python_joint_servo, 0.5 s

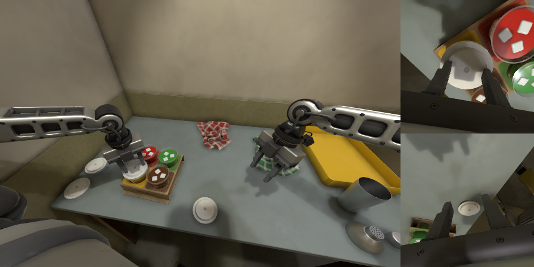R joints 91 25 -101 89 -71 76 -78, 421 -46 157, -23 20 -95, -66 -75 0, 48. L joints 43 91 -61 125 -101 75 -88, 302 373 112, 0 1 -100, 83 -56 0, 50. Torso joints 430. Base. Camera 116 31 531, 69 29 -66, 39 -92 0
right.servo_j([1.591, 0.444, -1.757, 1.560, -1.238, 1.325, -1.367])
right.gripper.move(0.048)
left.servo_j([0.744, 1.581, -1.070, 2.182, -1.761, 1.302, -1.539])
left.gripper.move(0.050)
torso.move(0.430)
base.move(0.000, 0.000, 0.000)

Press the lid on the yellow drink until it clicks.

right.servo_j([1.593, 0.444, -1.756, 1.559, -1.236, 1.327, -1.367])
left.servo_j([0.795, 1.597, -1.007, 2.239, -1.696, 1.392, -1.510])
left.gripper.move(0.090)
